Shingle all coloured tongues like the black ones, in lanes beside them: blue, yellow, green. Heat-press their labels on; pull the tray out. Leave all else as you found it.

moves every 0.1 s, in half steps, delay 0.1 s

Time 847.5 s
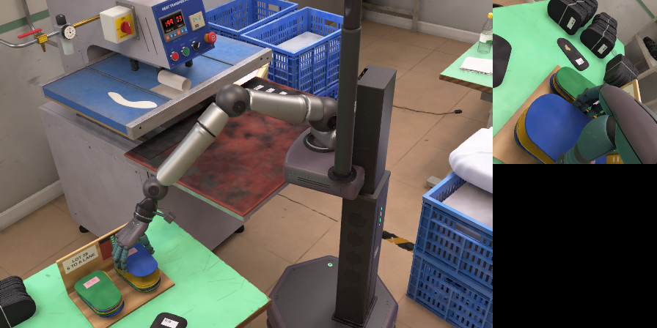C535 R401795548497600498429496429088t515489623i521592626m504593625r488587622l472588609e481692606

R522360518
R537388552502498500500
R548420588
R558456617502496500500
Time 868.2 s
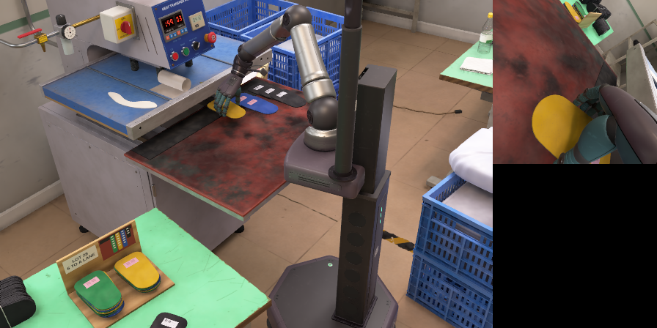C535 R468773738486599507445498416088t515492624i521595626m504595626r487591622l472592608e534671705

R499540515
hold
R500508498502500500500t499503501
hold
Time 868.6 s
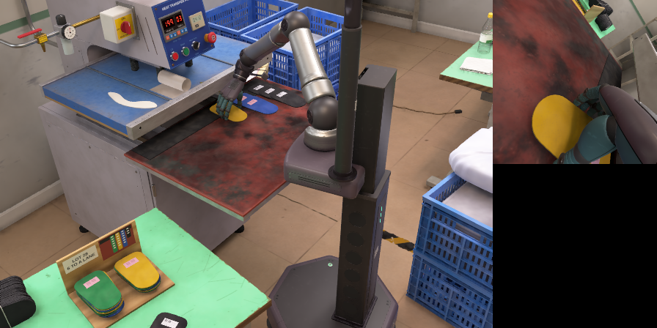C535 R469781743486599507445498416088t515492624i521595626m504595626r487591622l472592608e533677709

hold
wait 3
R501500496
hold
hold
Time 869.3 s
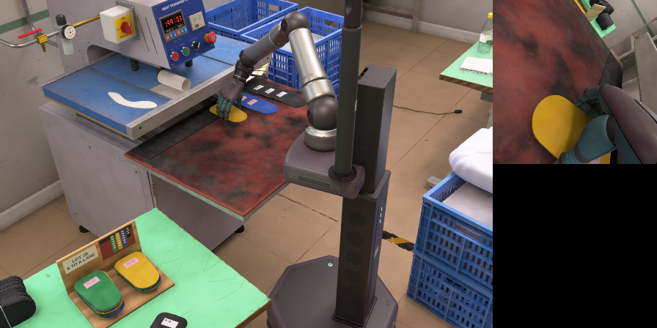C535 R469782742486599508445499416089t514492624i521595626m504595626r487591622l472592608e532677709

hold
Rt500503501i500499500
Rt500501500m500499500
R500496498t500499500i500501500m500501500r500501500l500501500
Rt500497499i500503500m500504500r500504500
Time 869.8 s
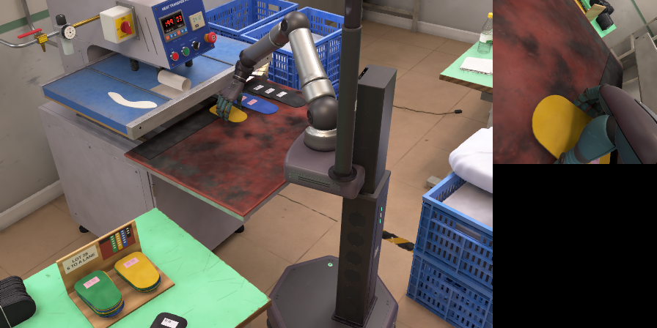C535 R469782742486599508445499416089t514491624i521595626m504595626r487591622l472592608e532677709

Rt500495498i500504500m500506500r500506500l500504498
R502498498t500489495i500514496m500515497r500520497l500515492
Rt501493497m500513497
Ri500510496
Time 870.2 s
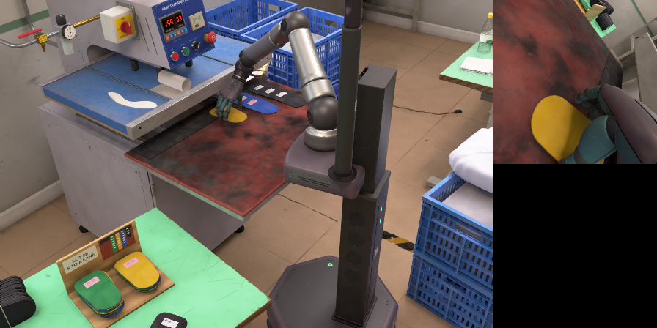C535 R468781742486599508445499416096t514483621i521605624m504606624r487605621l473601604e532677709

hold
Rl500503498
R502498498
R504488497
R505476493
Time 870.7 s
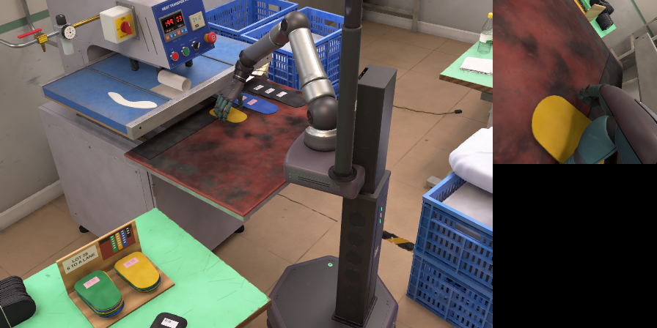C535 R469781742486599508445499416096t515482620i521611621m504611623r487612619l472609599e532677709

R502454479
R498440460e505452462
R487442425e500440449
R475458395498502498500
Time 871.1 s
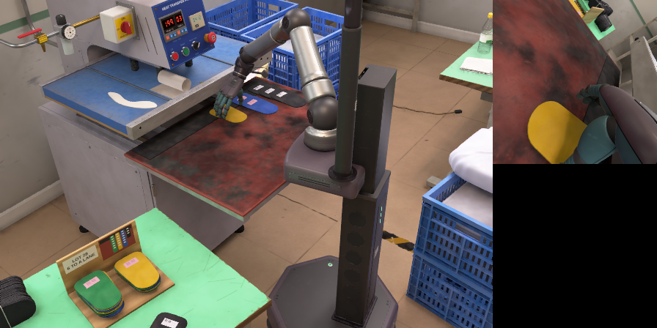C535 R469776740486599508445499416096t515482620i521611621m504611623r487612619l472610598e534673706

R466478372498504498500
R460490363497504496500
R460496359497504496500
R458500360
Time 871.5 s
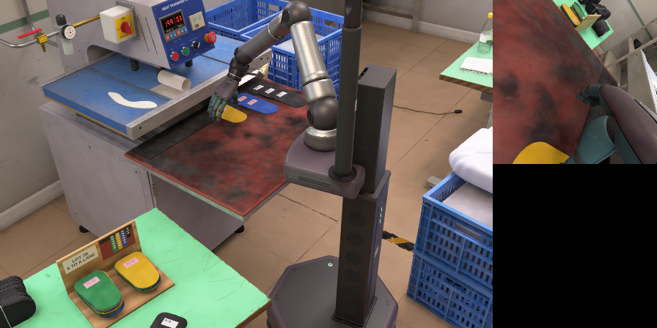C535 R464771722487599507444499417096t515482620i521611621m504611623r487612619l472610598e533664697

R458500360498504498500
R458500360498504498500
R458500360498504498500
R458500360498504498500e472480453
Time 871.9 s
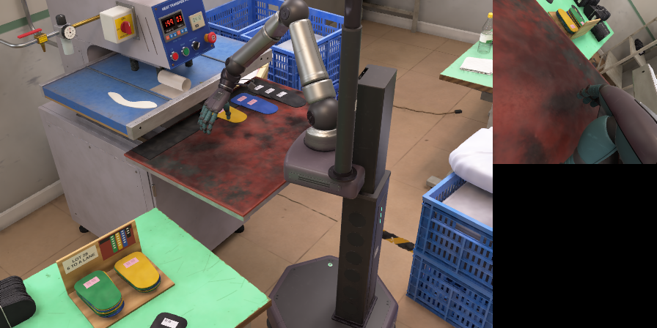C535 R456771700489599506442499419096t515482620i521611621m504611623r487612619l472610598e530658690

R458500360500504498500
R458500360498504498500
R458500360498504498500
R460500361498504498500
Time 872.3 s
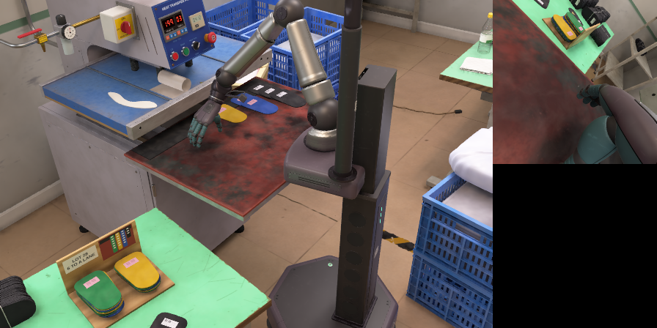C535 R449771677490599506440499420096t515482620i521611621m504611623r487612619l472610598e525655682

R460500359498504498500
R458500362
R458500360498502498500
R458500362498504498500
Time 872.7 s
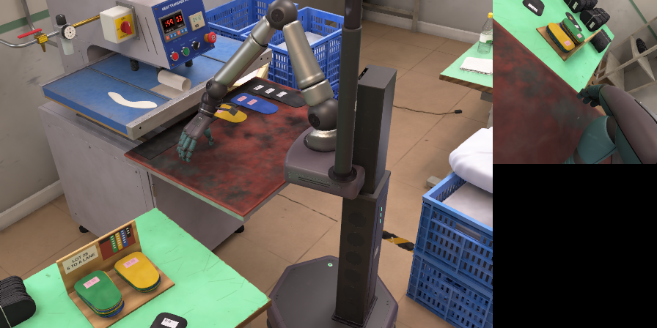C535 R442772655492600505438499421096t515482620i521611621m504611623r487612619l472610598e519655676

R458500362498504498500
R458500362498504498500e446506431
R458500362498504498500
R458500362498504498500
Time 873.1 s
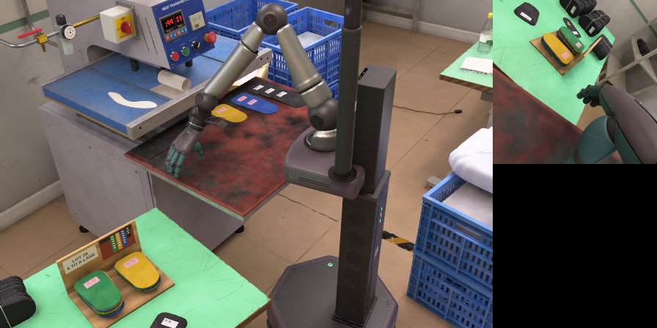C535 R435772632494600504437499422096t515482620i521611621m504611623r487612619l472610598e511655667

R458500362498504498500
R460500361498504498500
R460500361
R460500361498504498500
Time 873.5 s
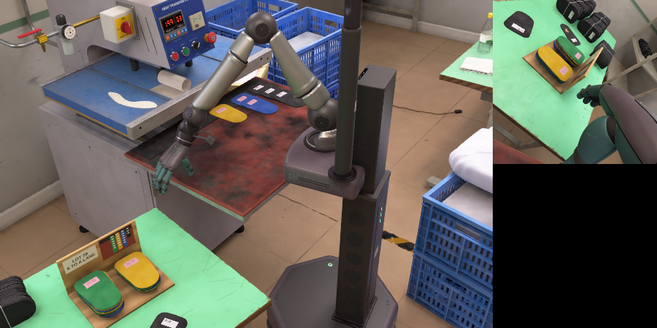C535 R427772610495600503435499424096t515482620i521611621m504611623r487612619l472610598e502657653

R458498362
R458498362498504498500
R458498362498504498500
R460502361498504498500
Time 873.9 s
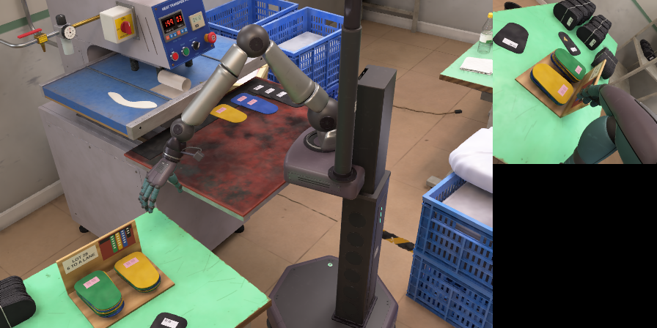C535 R420773588497600502434499425096t515482620i521611621m504611623r487612619l472610598e496661636

R461518367498504498500e479552382
R464538379
R470568410498504498500
R478590443
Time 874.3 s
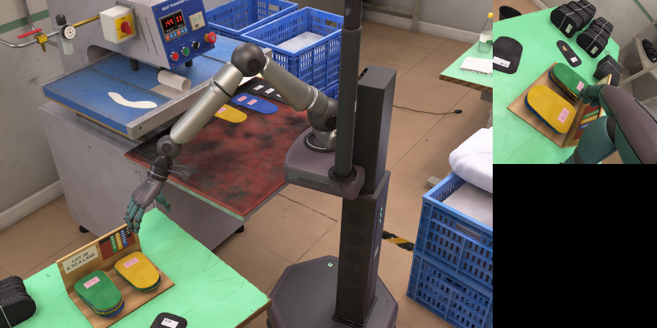C535 R413775566499600501432500427096t515482620i521611621m504611623r487612619l472610598e492668618

R489590476498504498500
R495576493498504498500
R500546500
hold
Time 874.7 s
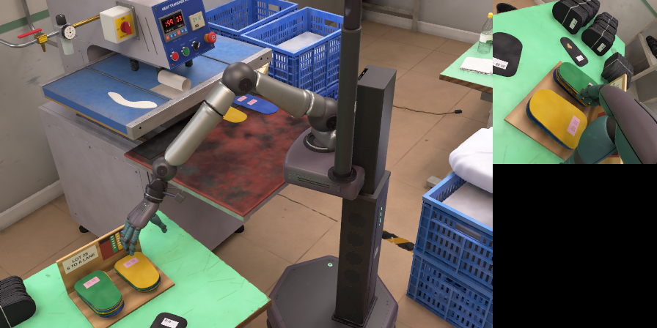C535 R410789559500600500431500428096t515482620i521611621m504611623r487612619l472610598e486679612

hold
hold
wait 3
R503498504
hold
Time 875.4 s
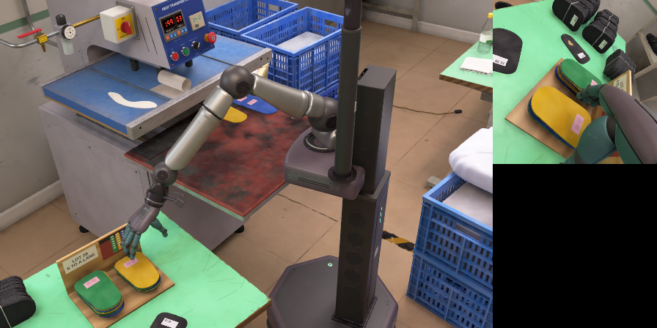C535 R410792559500600500430500429096t515482620i521611621m504611623r487612619l472610598e484681613

hold
hold
R494508489
R483520477498500502500
R467540456
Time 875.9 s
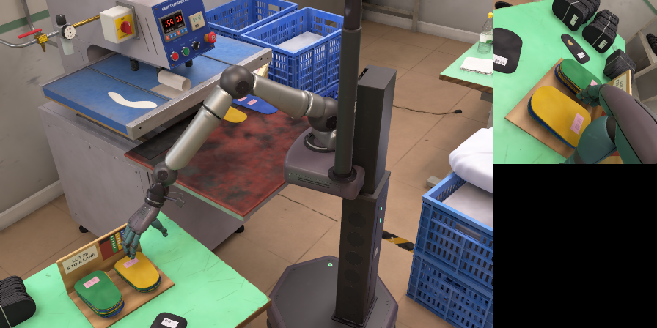C535 R410792559500600500430500429096t515482620i521611621m504611623r487612619l472610598e484681613

R456556443498502502500
R458568445496502503500
R471570457
R483558477
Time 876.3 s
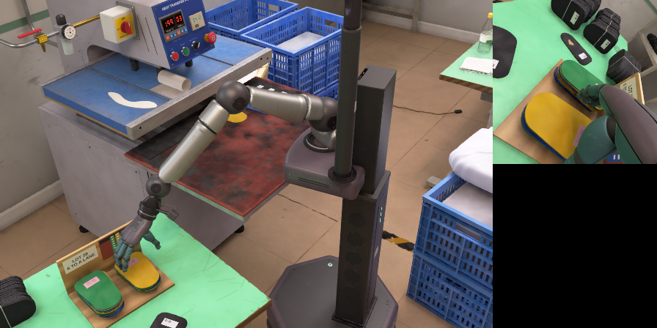C535 R403800551499600499430499429096t515482620i521611621m504611623r487612619l472610598e481692606

R494540489497500505500
hold
R502508500
hold
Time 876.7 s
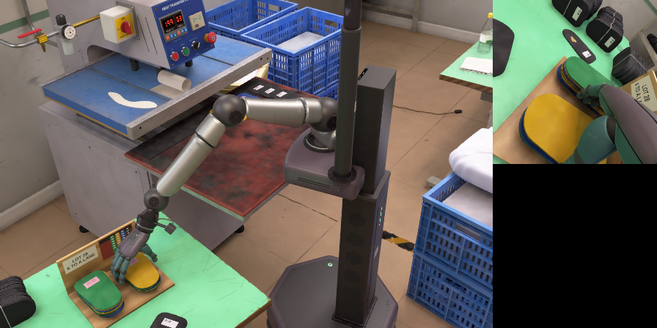C535 R401808548498600498430497429096t515482620i521611621m504611623r487612619l472610598e478700605

hold
hold
Rt500505502i500495503m500494503r500494503l500491506
Rt500513504i500489504m500488502r500488503l500487508
Ri500488504m500488502r500488502l500488507
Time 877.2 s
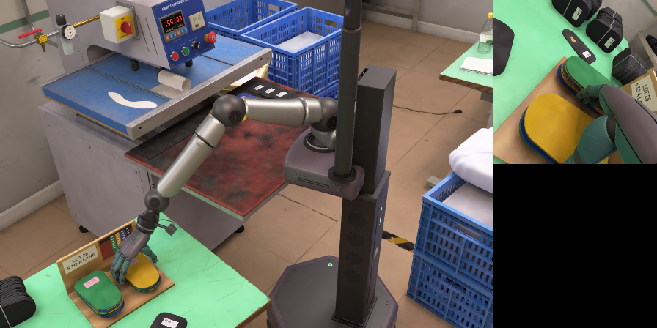C535 R401809548497600497430496429096t515483621i521611621m504611623r487611619l472608600e477700606

R502498502i500490502m500489500r500488501l500491504
Ri500487501m500487501r500488500l501490504
Rt500490497i500487500m500499500r500488500l500491503
Rt500496498i500501500m500501500r500497500l500501500
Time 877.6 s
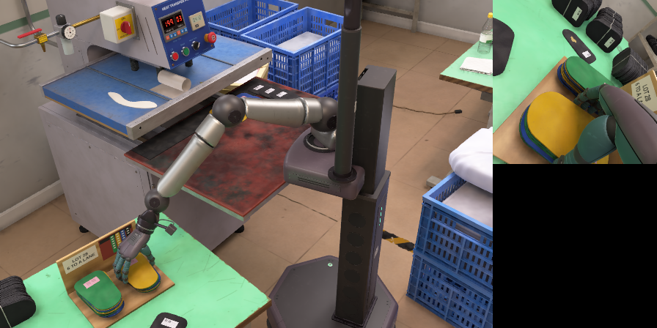C535 R401809548497600497430496429089t515492624i521597625m504596625r487595622l472593608e477700606

Rt500501500
Rt500505502i500502500m500498500r500501500l500503499
Rt500504502
R502496502
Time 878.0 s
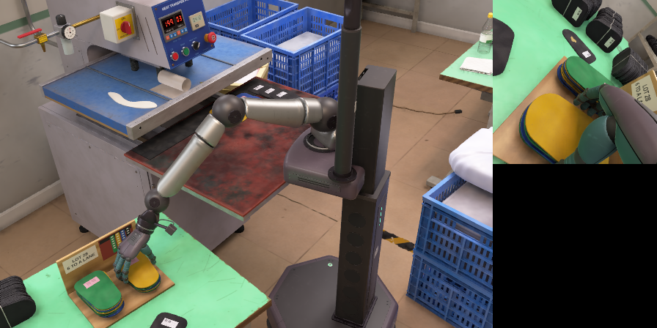C535 R401809548497600497430496429093t515488622i521596626m504597625r487592622l472593608e477700606

R504490501t500507502i500495500m500495500l500496501
R504478499
R506454499
R505428497t499506502r500499500
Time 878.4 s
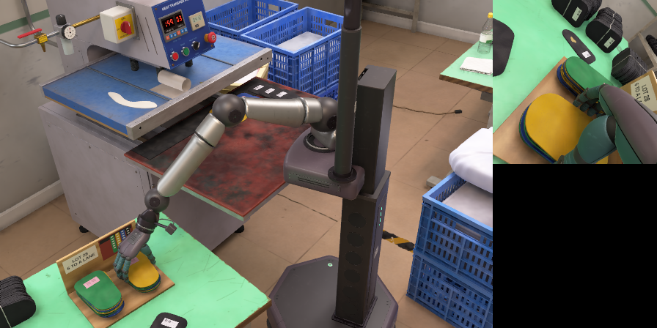C535 R401808548497600497430496429089t516489623i521593625m504593625r487591621l473586610e478700606

R507398495
R509374494e547424480
R512360500
R518358509
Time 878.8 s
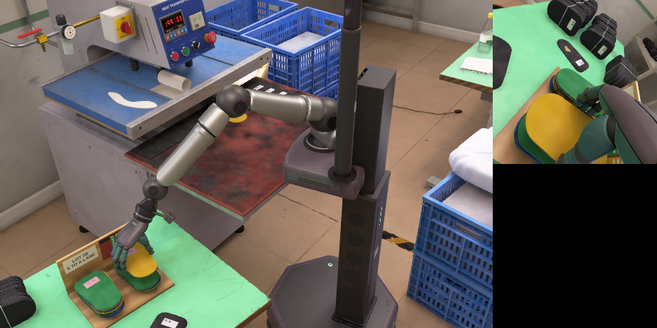C535 R401794547497600497430496429089t515489623i521593625m504593625r487590621l473584611e482690605

R528378539502498500500
R539404574
R550442608502496500500
R556470626
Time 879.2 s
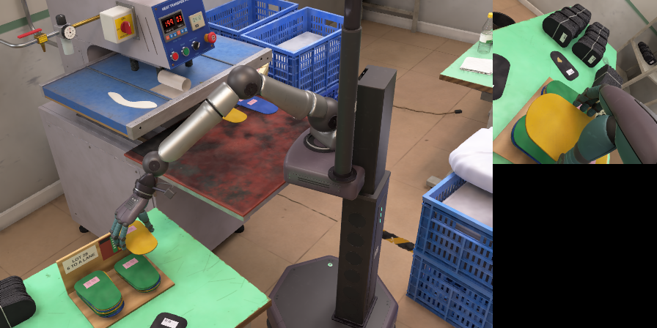C535 R405774552497600498430496429089t515489623i521593625m504593625r487590621l473584611e491675607

R557488633502496500500t501506502r500499500
R560496635502496500500
R560498635502494502500e521456608
R560498637
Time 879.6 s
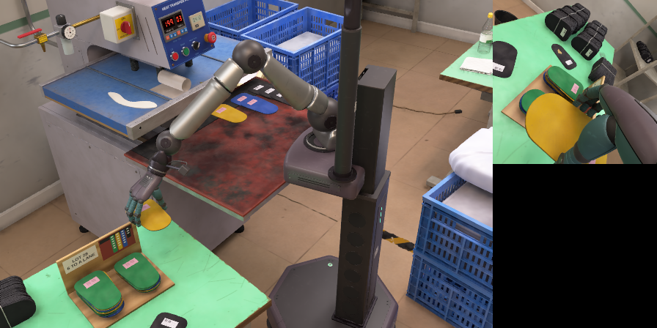C535 R413770572497600499431497427089t516489623i521593625m504593625r487590621l473584611e494664625

R560498637
R560498637502496500500
R558498637502496500500
R558498635502494500500
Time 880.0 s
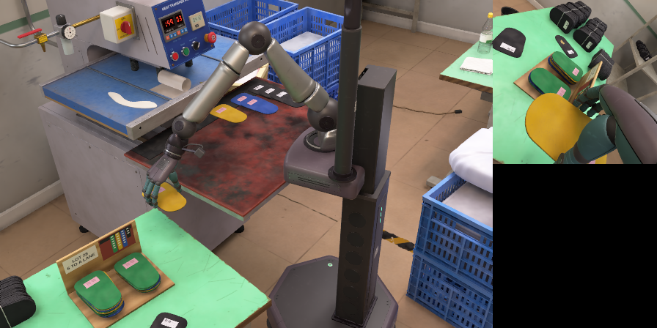C535 R423770594496600499433497426089t516489624i521593625m504593625r487589621l473584611e499658643

R558498635e548482586
R560500635502496500500e551484580
R560500637502496500500e553484571
R560500637e554486565
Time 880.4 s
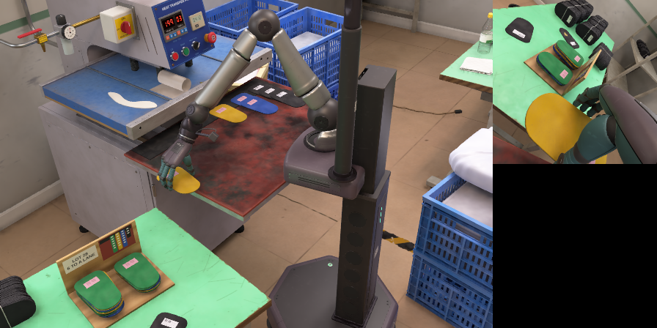C535 R432770616496600500435497424089t516489624i521593625m504593625r487589621l473584611e507655658

R558498637500496500500e554488557
R560500637500496500500
R560500635502496502500t499505501r500499500
R560498635502496502500
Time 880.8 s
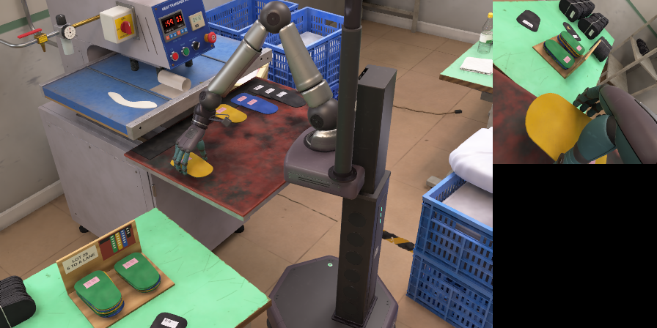C535 R441770638495600500436497423089t516489624i521593625m504593625r487589621l473584610e516653668

R558498635502496502500
R558498637502496500500
R558500637502496500500
R560500637502496500500e529504531
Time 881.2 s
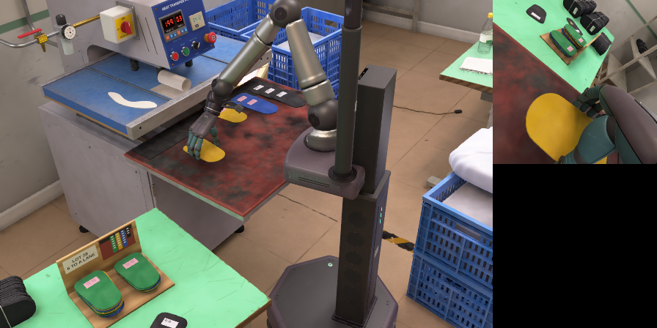C535 R450770659494600501438497421089t515489623i521593625m504593625r488589621l473585610e524652675

R560500635502496500500
R558500635502496500500
R558500635502496500500
R558500637502496500500
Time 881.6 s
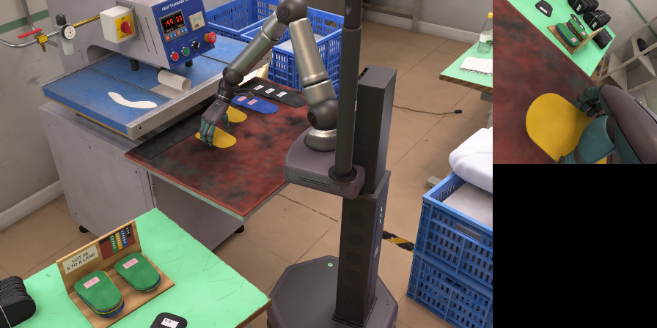C535 R459770681494600502440498420089t515489623i521593625m504593625r488589621l473585610e529653680

R560498637
R560498635502496500500
R560500635
R557502633
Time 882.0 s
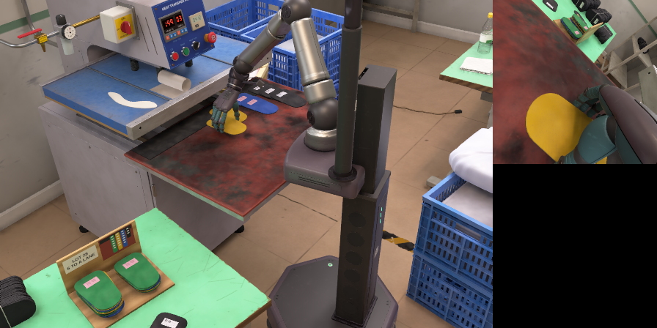C535 R469770703494600502442498419089t515489623i521593625m504593625r488589621l473585610e532656688

R555514634500498500500t501506502r500499500
R549528625e502552561
R534546597
R517558566
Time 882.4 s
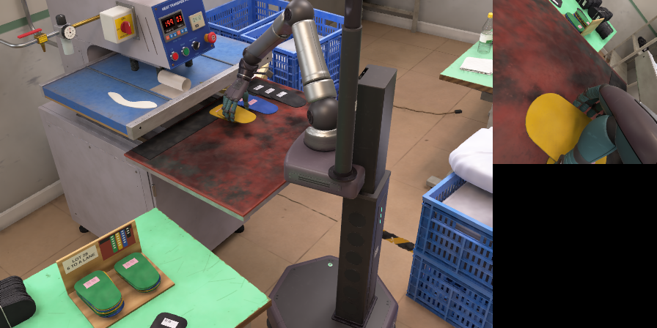C535 R477772725494600502443498418089t516489623i521593625m504593625r488588621l473585610e535663697

R505554534
R501540514
hold
hold
